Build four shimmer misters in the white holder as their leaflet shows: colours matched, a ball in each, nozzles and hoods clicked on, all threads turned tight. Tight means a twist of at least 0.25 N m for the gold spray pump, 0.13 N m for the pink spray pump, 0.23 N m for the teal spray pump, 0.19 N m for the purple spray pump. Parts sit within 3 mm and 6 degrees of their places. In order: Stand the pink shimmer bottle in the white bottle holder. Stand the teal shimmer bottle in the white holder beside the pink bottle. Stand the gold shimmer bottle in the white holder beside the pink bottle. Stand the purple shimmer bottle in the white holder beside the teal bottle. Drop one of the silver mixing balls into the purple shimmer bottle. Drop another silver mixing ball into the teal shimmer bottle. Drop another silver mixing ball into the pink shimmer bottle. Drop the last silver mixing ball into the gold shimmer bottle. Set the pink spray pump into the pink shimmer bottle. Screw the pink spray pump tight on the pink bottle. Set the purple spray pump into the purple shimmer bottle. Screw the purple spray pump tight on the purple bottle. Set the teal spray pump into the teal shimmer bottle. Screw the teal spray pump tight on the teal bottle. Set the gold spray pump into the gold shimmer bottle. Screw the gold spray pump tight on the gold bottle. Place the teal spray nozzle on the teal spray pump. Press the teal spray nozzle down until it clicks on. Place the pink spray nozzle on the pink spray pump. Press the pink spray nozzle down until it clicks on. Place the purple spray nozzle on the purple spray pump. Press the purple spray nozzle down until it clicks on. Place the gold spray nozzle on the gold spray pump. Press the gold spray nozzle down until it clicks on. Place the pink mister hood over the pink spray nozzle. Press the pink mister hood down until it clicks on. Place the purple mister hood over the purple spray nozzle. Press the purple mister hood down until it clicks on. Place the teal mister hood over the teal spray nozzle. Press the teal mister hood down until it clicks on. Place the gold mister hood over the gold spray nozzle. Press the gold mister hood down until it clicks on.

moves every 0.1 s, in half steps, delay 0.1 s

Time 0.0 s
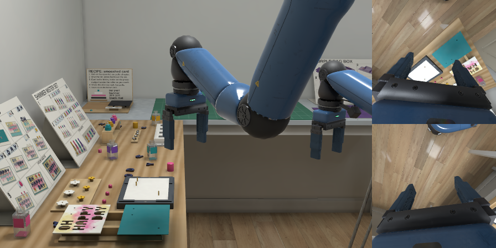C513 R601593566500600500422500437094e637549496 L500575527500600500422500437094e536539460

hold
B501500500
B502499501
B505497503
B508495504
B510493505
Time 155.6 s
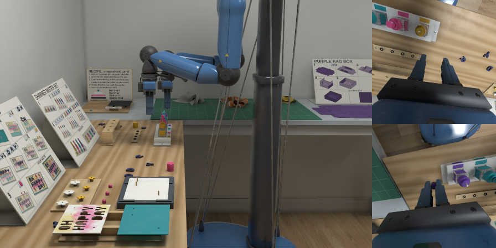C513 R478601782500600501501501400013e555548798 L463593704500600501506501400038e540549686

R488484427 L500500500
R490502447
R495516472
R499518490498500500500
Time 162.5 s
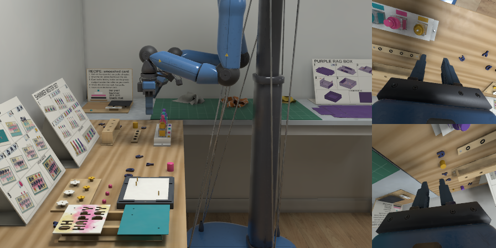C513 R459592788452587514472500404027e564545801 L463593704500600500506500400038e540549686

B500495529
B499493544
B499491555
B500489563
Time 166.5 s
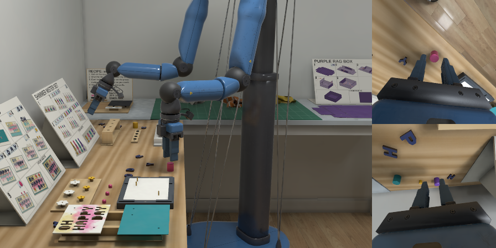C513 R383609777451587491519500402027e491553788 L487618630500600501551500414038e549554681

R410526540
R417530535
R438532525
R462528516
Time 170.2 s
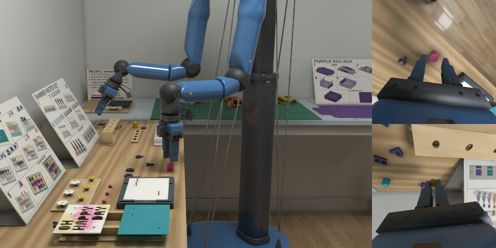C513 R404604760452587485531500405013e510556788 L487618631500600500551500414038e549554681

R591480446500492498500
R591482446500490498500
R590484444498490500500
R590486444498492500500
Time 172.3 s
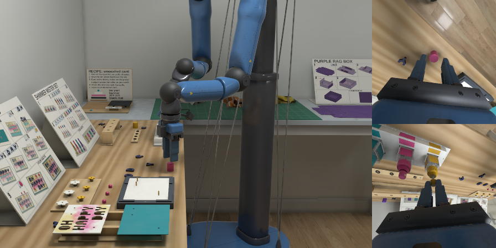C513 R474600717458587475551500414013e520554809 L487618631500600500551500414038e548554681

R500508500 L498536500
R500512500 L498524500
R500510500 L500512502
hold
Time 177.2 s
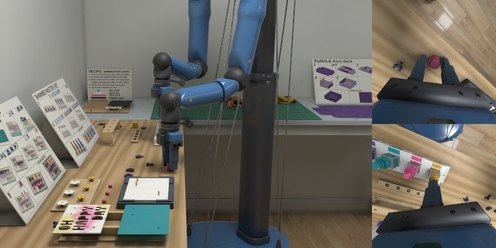C513 R476600718500600500551500414000e513556787 L487625631500600500551500414038e548554680

hold
hold
hold
hold
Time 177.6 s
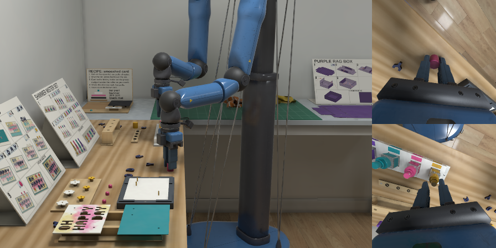C513 R476600718500600500551500414038e513556787 L487625631500600500551500414023e548554680

hold
R496498502 L500496502
R479490510500500502500 L499480512
R458482521498500504500 L497464528
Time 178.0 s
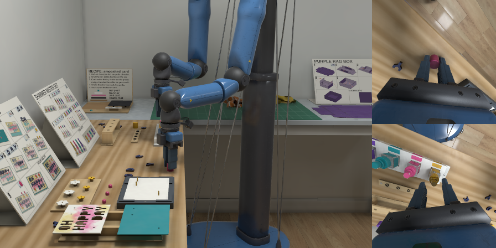C513 R475600718500600500551500414038e513556787 L487625631500600500551500414023e548554681

R429486532495502507500 L494452557
R406494542493504511500 L489450584
R399502549493506513500 L488452596
R397506549494506515500 L489456600
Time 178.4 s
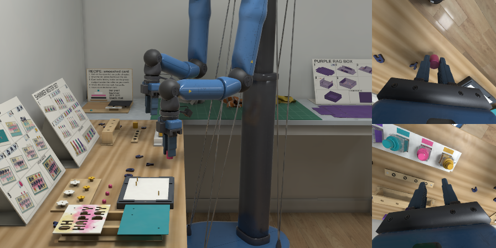C513 R458597726494600496549499413038e513556787 L485614645500600500551500414023e554555688

R396508545494504515500 L489460602
R398510545494504515500 L487464604
R396512545494506515500 L487466604
R396514545494506515500 L487468604
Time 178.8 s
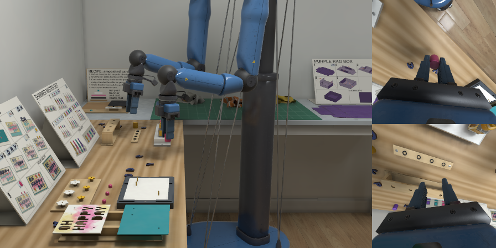C513 R436600737484598491546499411038e509556786 L483605668500600499551500414023e559556692

R397514547496504515500 L487468606
R397514547496504515500 L487470606
R398516545493506513500 L485474606
R398518545493506513500 L486474608
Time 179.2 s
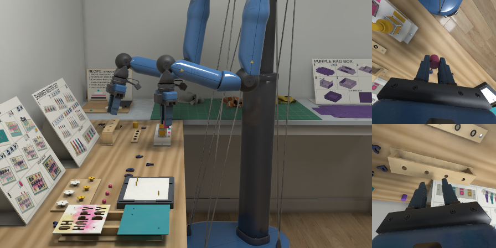C513 R413603747474596488543500410038e500555784 L480598691500600499551499414023e558556694

R398520545494506515500 L486478608
R399520547496506515500 L486482608
R398522545496504515500 L488486608
R398524545494504515500 L488492608
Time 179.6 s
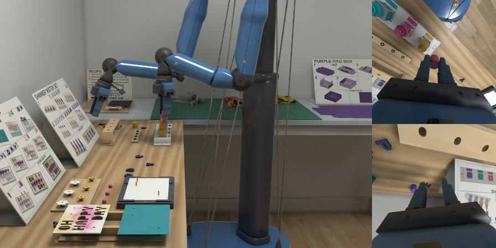C513 R391608758464592485539500408038e488552784 L478594715500600499551500414023e552555697

R402528545494506515500 L488506596
R408532542496506515500 L488522576
R431532532497504510500 L493534543
R456528519499502506500 L498538514
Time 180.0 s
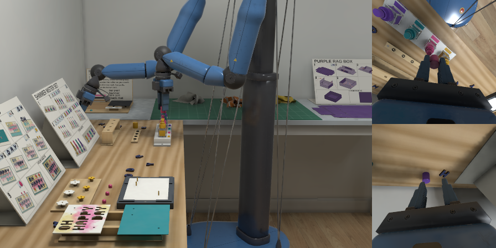C513 R370614768455588483536500407038e473546786 L475596733500600500551500414023e547554701

R479516506 L500524502
L502508500
hold
R502500500
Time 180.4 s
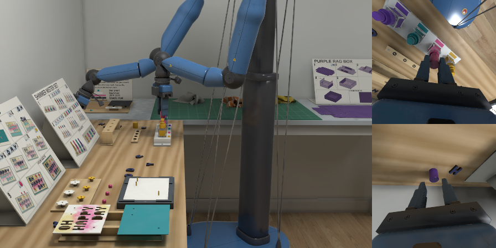C513 R366617769453587482535500406038e470544786 L475601734500600500552500414023e547554701

R502504500
R502522500
R502536498 L500504500
R500532498 L500512500
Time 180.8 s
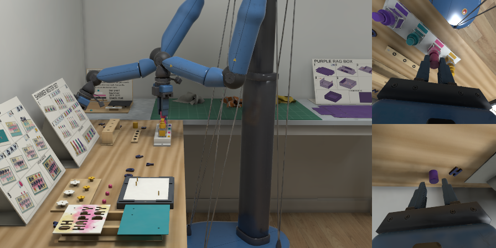C513 R366621769453587483535500406038e469544786 L476601734500600500551500414023e547554701

R500522498 L500518500
R502512500 L500518500
L502516500
L502518500
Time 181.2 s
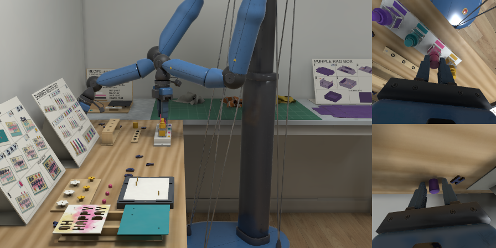C513 R367625769453587482535500406038e467543786 L475604734500600500551500414023e548554701

L502522500
hold
L502518500
L502510500
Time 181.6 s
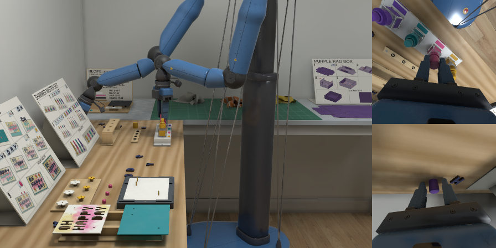C513 R367625769453587483535500406038e467543786 L475604734499600500552500414023e548554701

L502502500
L502500500
R500498500
hold
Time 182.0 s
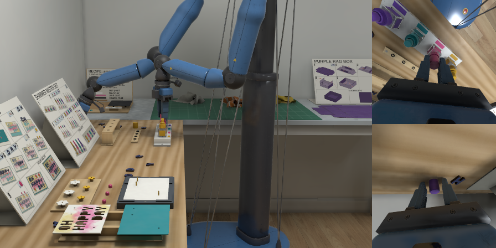C513 R366625769453587483535500406038e467543786 L475604734500600500551500414023e548554701

hold
L500500500498502500510
L500500500498502500507
L500500500500500500500
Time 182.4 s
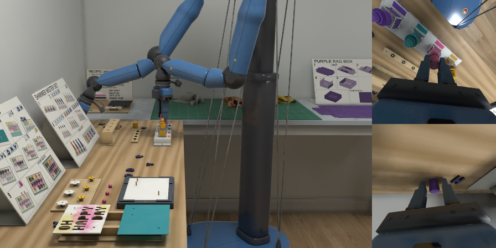C513 R366625769453587483535500406038e467543786 L476604734500600500551500414023e548554701

hold
L500496500
L500482500
L500470500
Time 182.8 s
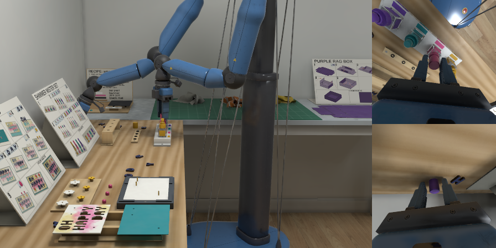C513 R366625769453587483535500406038e467543786 L476603734500600500551500414030e548554701

L500474500
L500482500
hold
hold
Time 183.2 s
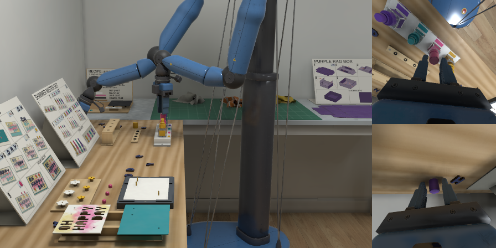C513 R366625769453587482535500406038e467543786 L475598734500600500551500414030e547554701

hold
L502500500500500500470
hold
hold
hold
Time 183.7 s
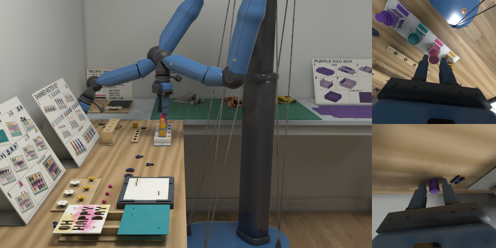C513 R366625769453587483535500406038e467543786 L476598734500600500551500414015e547554701

hold
hold
L500502500
L500508500
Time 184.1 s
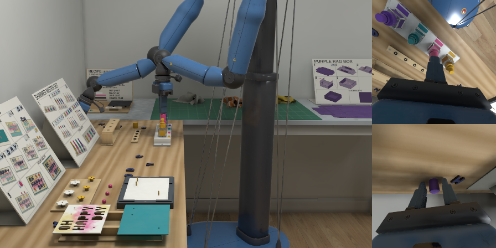C513 R366625769453587483535500406038e467543786 L476599734500600500551500414000e547554701

L500514500
L500518500
L502522500
L502528498
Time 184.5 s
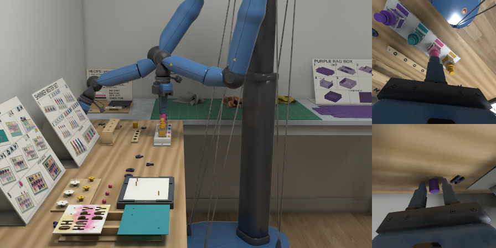C513 R367625769453587483535500406038e467542786 L475599734499600500551500414000e547554701

L502530498
hold
L502518500
L502500500
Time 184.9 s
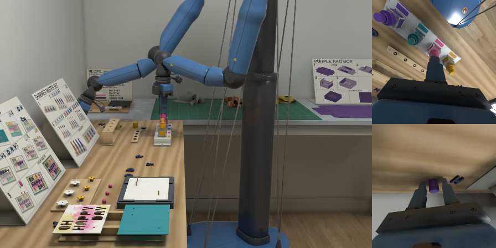C513 R367625769453586483535500406038e467543786 L476600734499600500551500414000e547554701

L502492500
L500492500
hold
hold
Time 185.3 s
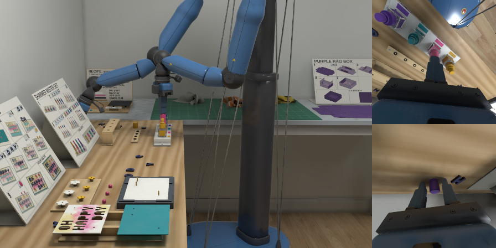C513 R366625769453587483535500406038e467543786 L475599734500600500551500414000e547554701

hold
hold
hold
L498500498
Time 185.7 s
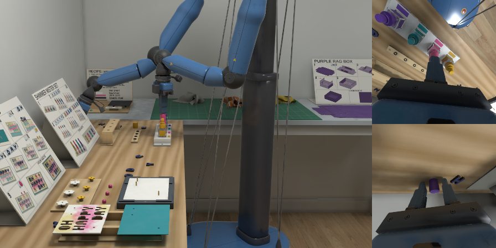C513 R367625769453587483535500406038e467543786 L476599734500600500551500414000e547554701

hold
hold
hold
R500500500500500500474 L500500500500500500540
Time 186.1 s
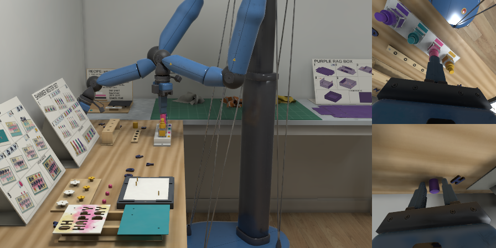C513 R366625769453587483535500406038e467543786 L475599734500600500551500414000e547554701

hold
hold
hold
hold
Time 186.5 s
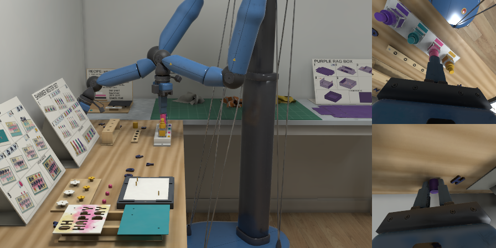C513 R366625769453587482535500406023e467543786 L475599734500600500551500414012e547554701

hold
hold
hold
R504488500 L504494498
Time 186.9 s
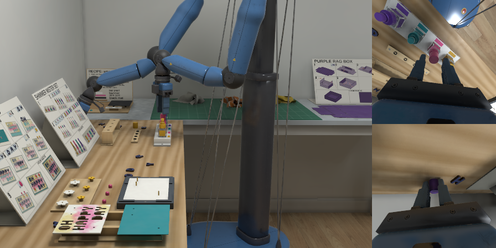C513 R366625769453587483535500406023e467543786 L475599734500600500551500414040e547554701

R514468498 L509484491
R536454500 L523480473
R562448499 L543480451
R584450499 L557484435
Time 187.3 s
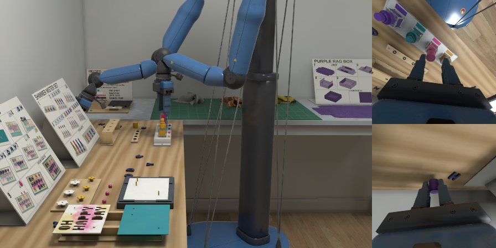C513 R372618769453587483535500406023e480549786 L479595730500600500551500414040e552555698

R594454498 L563488429
R596462498 L562490427
R599468499 L562492425
R599472501 L562494425
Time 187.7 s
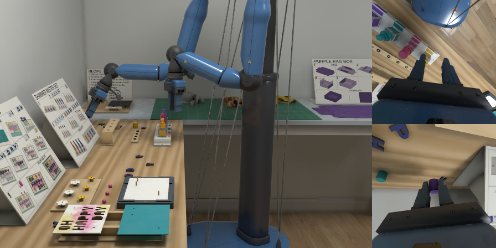C513 R392608769453587483535500406023e502555788 L492593714500600500551500414040e569556692

R599474499 L562494427
R602476499 L560496427
R602478499 L559496429
R602478499 L552498440
